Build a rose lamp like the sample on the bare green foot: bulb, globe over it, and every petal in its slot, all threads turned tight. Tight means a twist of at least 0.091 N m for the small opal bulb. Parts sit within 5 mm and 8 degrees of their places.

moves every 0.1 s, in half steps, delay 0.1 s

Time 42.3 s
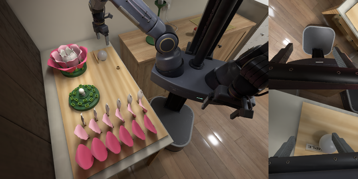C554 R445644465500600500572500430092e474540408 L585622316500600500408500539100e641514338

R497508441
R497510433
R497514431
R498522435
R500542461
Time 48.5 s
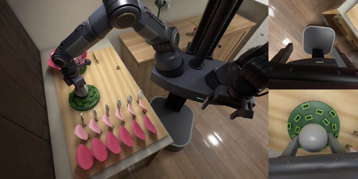C554 R429648359500600500572500430069e491541356 L585622315500600500408500539100e641514338

R502508500
R502508500
R502506500
R502504502
R502500502
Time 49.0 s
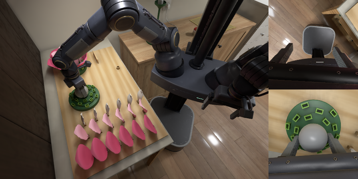C554 R429650359500600500572500430069e490542355 L585622315500600500408500539100e641514338

hold
hold
R502498502500500500517
hold
hold
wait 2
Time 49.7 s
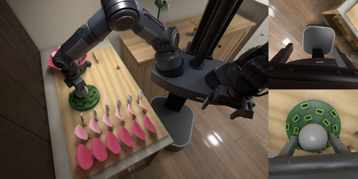C554 R429650359500600500572500430086e490542355 L585622315500600500408500539100e641514338

hold
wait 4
R502486502
R502466502
R509440496
R521420485502496500500
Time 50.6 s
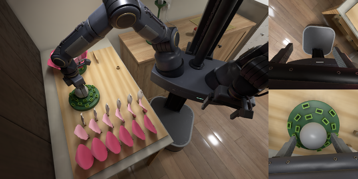C554 R429645359500600500571500430086e491540356 L585622315500600500408500539100e641514338

R548426467506486499500
R580454445509474496500
R603476430515458493496
R613490426520444487500
R613496426521436485500
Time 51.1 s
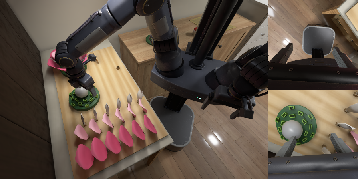C554 R447632346503600509586502450086e507530355 L585622315500600500408500539100e641514338

R611498426522436481500
R609498427520436477496
R611498426519436473500
R611498426518438471496
R611496426518438469500
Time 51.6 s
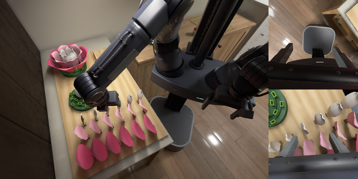C554 R473632328509595529600490500078e522531346 L585622315500600500408500539100e641514338

R611496426515440466496
R609498427515442464500
R609500427514446462496
R609502427512450462500
R602512434509460467496
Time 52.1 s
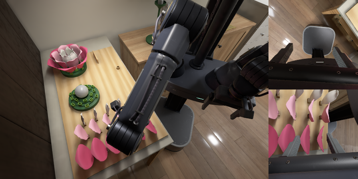C554 R503632308515585550577458548066e529541336 L585622315500600500408500539100e641514338

R589530450507474476500
R564542476503488487496
R533542503
R512530516500500498496
R501514512
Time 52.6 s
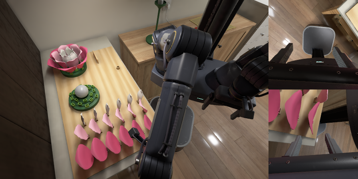C554 R523640298518579559556443560054e534552327 L585622315500600500408500539100e641514338

R499502504498500500496
R498498502
R498498502500500500496
hold
R500498502500500500496
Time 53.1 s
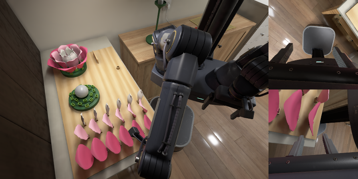C554 R523641299518579559556443560046e534552327 L585622315500600500408500539100e641514338

hold
R500498502498500500496
hold
R500500502500500500496
R500500502
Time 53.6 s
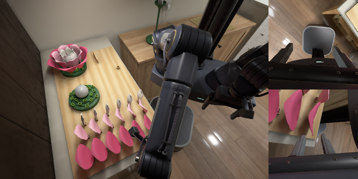C554 R523641299518579558556443560034e534552327 L585622315500600500408500539100e641514338

R500500502500500500496
hold
R500498502500500500496
hold
R500498502500500500497
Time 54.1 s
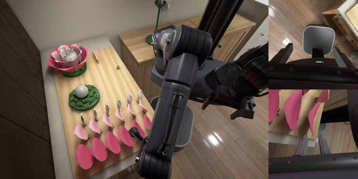C554 R523641299518579559556443560026e534552327 L585622315500600500408500539100e641514338

R501506506
R505518511
R508530519
R510534526
R508532527
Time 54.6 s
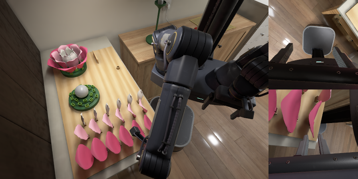C554 R524646301518579559556443560023e534553327 L585622315500600500408500539100e641514338

R506524519498500500497
R505514511
hold
R500498502500500500497
R500498502500500500497
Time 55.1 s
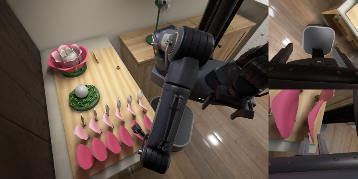C554 R525650305518579558556443560019e535553327 L585622315500600500408500539100e641514338

hold
R500500502500500500497
hold
R498498502500500500497
hold
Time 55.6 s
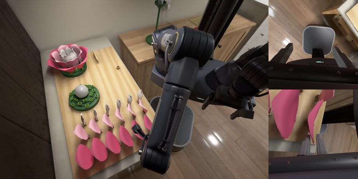C554 R526650305518579558556443560011e535553327 L585622315500600500408500539100e641514338

R500498502500500500497
hold
R500500502500500500497
hold
hold
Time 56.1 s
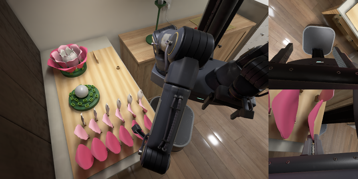C554 R525650305518579559556443560004e535553327 L585622315500600500408500539100e641514338

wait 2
R500492502500500500507
R500480502
R500468502
R498462502
R490446500
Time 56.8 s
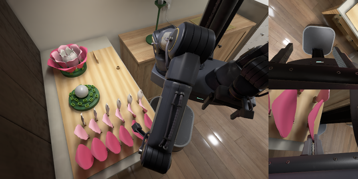C554 R525646305518579559556443560004e535551328 L585622315500600500408500539100e641514338

R481424498500498500500
R463404498498494500500
R443394502498488500500
R419404514498484500500
R399426524498482500500
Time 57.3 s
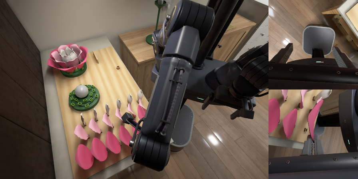C554 R516623304514580558552444564004e533541335 L585622315500600500408500539100e641514338

R385454534498482502500
R374478540498480502500
R375502544498480502500
R373514547498480502500
R373518548498480502500
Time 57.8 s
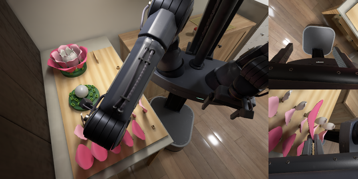C554 R487616312504581558542446572004e521537341 L585622315500600500408500539100e641514338

R373520548498480502500
R377520548500480502500
R377520546500480502500
R377520546499480504500
R377522546499482504500
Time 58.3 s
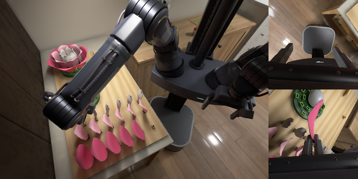C554 R450622326492581558528446580004e507541342 L585622315500600500408500539100e641514338

R385528544500484502500
R390538541500488502500
R423548529
R466556514
R496550501
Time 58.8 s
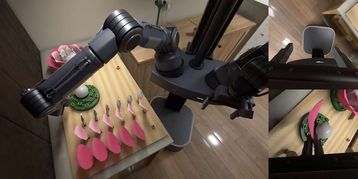C554 R424630335485581557520446582004e492552344 L585622315500600500408500539100e641514338

R506536499
R504518501
hold
hold
R504498499
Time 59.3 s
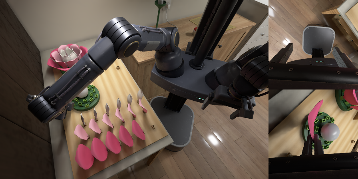C554 R423639335485581557520447582004e491556342 L585622315500600500408500539100e641514338

R507500496500498500500
R509504494
hold
R504502499
R502504502
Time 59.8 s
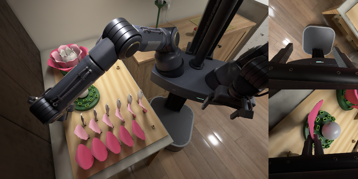C554 R424640334484581557520446582004e491557341 L585622315500600500408500539100e641514338

R502508502
R500510502
R500508502
R502504502
hold
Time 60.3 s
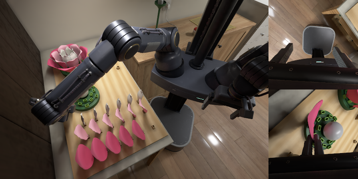C554 R424642334484581557520446582004e491558341 L585622315500600500408500539100e641514338

hold
hold
R502504502
R502510502
R500510502
R500506502500500500518
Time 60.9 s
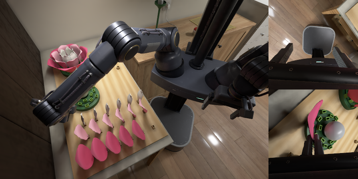C554 R424643334484581557520446582004e491559341 L585622315500600500408500539100e641514338

R502502502
hold
hold
hold
hold
